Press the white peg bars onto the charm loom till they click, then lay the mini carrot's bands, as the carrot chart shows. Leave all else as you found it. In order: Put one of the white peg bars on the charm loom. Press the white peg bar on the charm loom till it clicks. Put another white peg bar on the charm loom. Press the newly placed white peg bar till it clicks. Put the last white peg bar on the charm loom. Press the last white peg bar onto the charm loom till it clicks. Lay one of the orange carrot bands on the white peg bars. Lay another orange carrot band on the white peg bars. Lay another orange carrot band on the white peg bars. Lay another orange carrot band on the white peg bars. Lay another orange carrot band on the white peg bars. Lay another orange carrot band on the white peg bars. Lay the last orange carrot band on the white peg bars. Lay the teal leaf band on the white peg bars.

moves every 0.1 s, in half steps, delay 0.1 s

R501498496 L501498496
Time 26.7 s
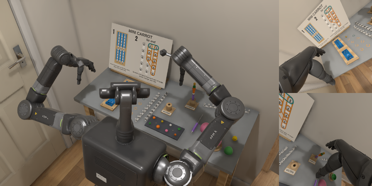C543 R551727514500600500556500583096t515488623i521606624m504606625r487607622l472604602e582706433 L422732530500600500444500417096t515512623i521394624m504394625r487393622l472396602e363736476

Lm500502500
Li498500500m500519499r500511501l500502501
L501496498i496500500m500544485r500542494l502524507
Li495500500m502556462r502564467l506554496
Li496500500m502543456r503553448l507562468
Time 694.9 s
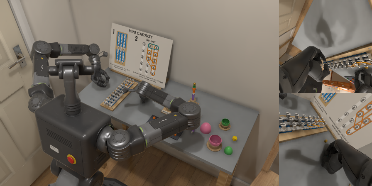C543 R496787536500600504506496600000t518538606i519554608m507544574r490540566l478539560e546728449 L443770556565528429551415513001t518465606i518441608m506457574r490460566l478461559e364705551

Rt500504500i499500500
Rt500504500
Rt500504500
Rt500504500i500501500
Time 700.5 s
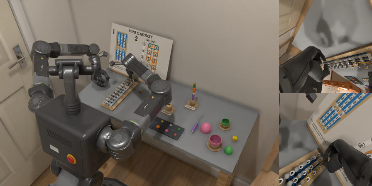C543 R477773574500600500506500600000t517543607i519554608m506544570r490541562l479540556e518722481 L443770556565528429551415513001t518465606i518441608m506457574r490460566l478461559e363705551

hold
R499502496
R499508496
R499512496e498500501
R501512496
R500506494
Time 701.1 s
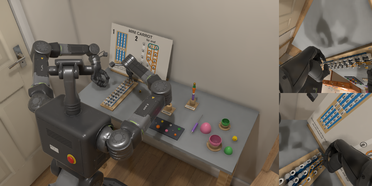C543 R477775574500600500506500600000t517543607i519554608m506544570r490541562l479540556e518722481 L443770556565528429551415513001t518465606i518441608m506457574r490460566l478461559e364705551

R501504490
R501500488
R502500486
R500498485
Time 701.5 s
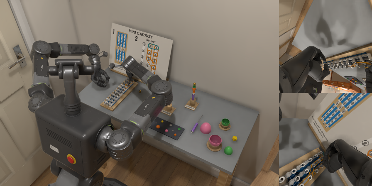C543 R477776572500600500506500600000t517543607i519554608m506544570r490541562l479540556e519722481 L443770556565528429551415513001t518465606i518441608m506457574r490460566l478461559e364705551

R500496485
R501496488
R501496488
R499498487500498500500
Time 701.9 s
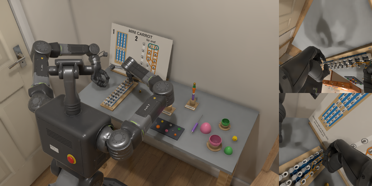C543 R477776570500600500506500600000t517543607i519554608m506544570r490541562l479540556e521722479 L443770556565528429551415513001t518465606i518441608m506457574r490460566l478461559e364705551

R499498487500496500500
R499498487500496500500
R499498489500496500500
R500498492
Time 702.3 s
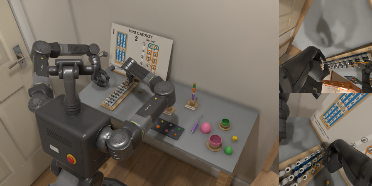C543 R477776568500600500504500600000t517543607i519554608m506544570r490541562l479540556e522722478 L443770556565528429551415513001t518465606i518441608m506457574r490460566l478461559e364705551

hold
hold
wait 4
R502496492506500500500
R505494489513500499500t501505497i501495497m500500498r500500498l500500499
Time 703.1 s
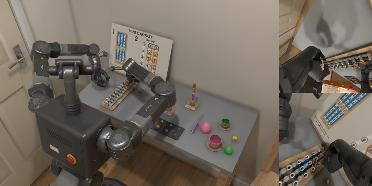C543 R477776568500600500503500600000t517543607i519554608m506544570r490541562l479540556e523722478 L443770556565528429551415513001t518465606i518441608m506457574r490460566l478461559e363705551

R508494488513502499500m500500497r500500497l500501498
R509494490510502501500l501501498
R508494492m500500497r500501497l501501498
R510494493m500500497l500501498
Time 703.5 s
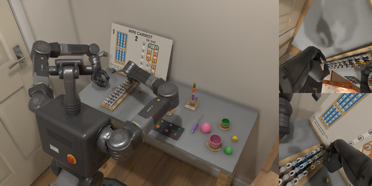C543 R478776567500600508504492600000t517543607i519554608m506544567r490541560l478540554e526723475 L443770556565528429551415513001t518465606i518441608m506457574r490460566l478461559e363705551

R510494493r500501498
R512494493501502498500m500501498r500501498l500501498
R512494493m500501498
R514494494
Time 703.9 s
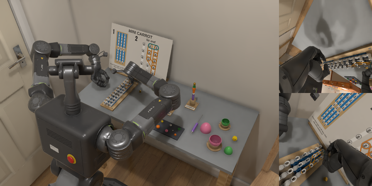C543 R480775566500600508504492600000t517543607i519554608m506544564r490542557l478542552e528723474 L443770556565528429551415513001t518465606i518441608m506457574r490460566l478461559e363705551

R514494495
R515494498
R515496498502502501500
R516496500
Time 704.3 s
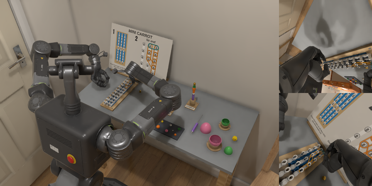C543 R482775566501600508504492600000t517543607i519554608m506545563r490543556l478542551e528723473 L443770556565528429551415513001t518465606i518441608m506457574r490460566l478461559e363705551

R516496500
R516496502
R516496500
R515496500500500500500
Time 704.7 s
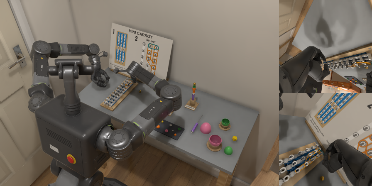C543 R484775567500600509505491599000t517543607i519554608m506545563r490543556l478542551e529723473 L443770556565528429551415513001t518465606i518441608m506457574r490460566l478461559e363705551

R513496499
hold
hold
hold
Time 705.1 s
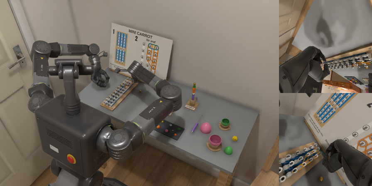C543 R485775567500600509505491599000t517543607i519554608m506545563r490543556l478542551e529723473 L443770556565528429551415513001t518465606i518441608m506457574r490460566l478461559e364705551

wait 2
R508498500
R510498503
R510500503
R510502503
R508504500
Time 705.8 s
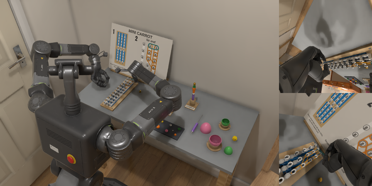C543 R485775568500600509505491599000t517543607i519554608m506545563r490543556l478542551e529723473 L443770556565528429551415513001t518465606i518441608m506457574r490460566l478461559e364705551

R509504498
R507506498
R507506498e498498501
R507508498
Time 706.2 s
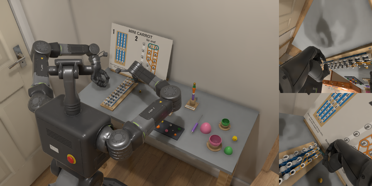C543 R486777568500600509505491599000t517543607i519554608m506545563r490543556l478542551e529724473 L443770556565528429551415513001t518465606i518441608m506457574r490460566l478461559e364705551

R507506496
R507506496
hold
hold
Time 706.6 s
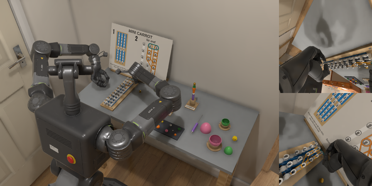C543 R485778568500600509505491599000t518543606i519554608m506545563r490543556l478542551e528724473 L443770556565528429551415513001t518465606i518441608m506457574r490460566l478461559e364705551

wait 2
R506500493500506500500
R503500488502512499500
R502500486504514499500
R500500485504514499500
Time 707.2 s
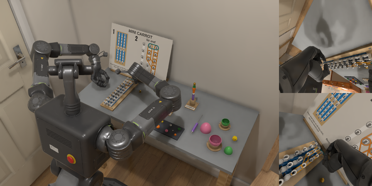C543 R485778568501600510508490599000t518543606i519554608m506545563r490543556l478542551e528724473 L443770556565528429551415513001t518465606i518441608m506457574r490460566l478461559e364705551

R502500486504512499500
R499500487502512499500
R499500487502510501500
R497502487502508501500
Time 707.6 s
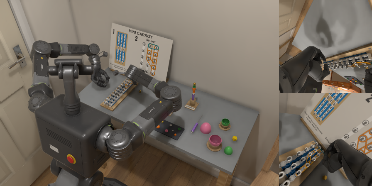C543 R484778566502599513516487598000t517543606i519554608m506545563r490543556l478542551e529724473 L443770556565528429551415513001t518465606i518441608m506457574r490460566l478461559e364705551

R498502485502508501500
R498502485501508498500
R499500489
hold
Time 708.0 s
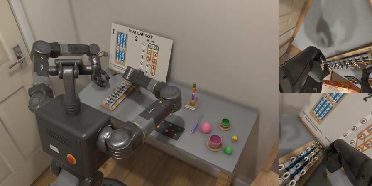C543 R483778564502599514521486597000t517543606i519554608m506545563r490543556l478542551e529725473 L443770556565528429551415513001t518465606i518441608m506457574r490460566l478461559e364705551

hold
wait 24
R504502493502504501500
R507506491504506499500
R508508494504506499500
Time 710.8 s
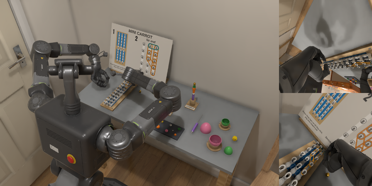C543 R483778564503599514523486596000t517544606i519554608m506545563r490543556l478542551e528725473 L443770556565528429551415513001t518465606i518441608m506457574r490460566l478461559e364705551

R509506496502506499500
R509506498498506499500
R510504501496504501500
R510504503494504500500
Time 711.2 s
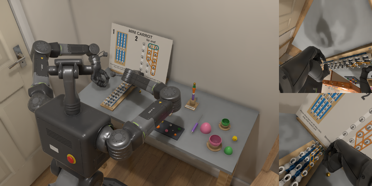C543 R484779565504599516526484595000t517544606i519554608m506545563r490543556l478542551e528726474 L443770556565528429551415513001t518465606i518441608m506457574r490460566l478461559e364705551

R509504505493504502500
R509502505493504502500
R511500505493504502500
R511498505494504500500
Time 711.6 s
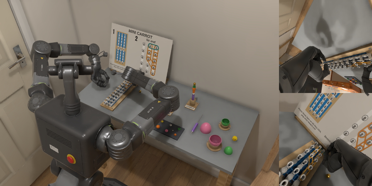C543 R484780566503599512528488595000t518544606i519554608m506545563r490543556l478542551e527726475 L443770556565528429551415513001t518465606i518441608m506457574r490460566l478461559e364705551

R509498507493504502500
R509498507493502502500e489492509
R509498507493502502500
hold
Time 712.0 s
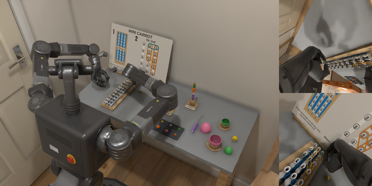C543 R485780568501600507530493595000t518543606i519553607m506545563r490543556l478542551e525725477 L443770556565528429551415513001t518465606i518441608m506457574r490460566l478461559e364705551

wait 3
R507500498
hold
hold
R508496494502502499500
R507494491507502498500
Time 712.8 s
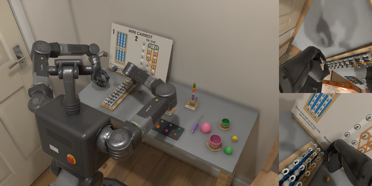C543 R485780568501600506530494595000t518543606i519553607m506545563r490543556l478542551e524724477 L443770556565528429551415513001t518465606i518441608m506457574r490460566l478461559e364705551

R505492489509502496500
R503494488507502498500
R503496488505502497500
R501498488
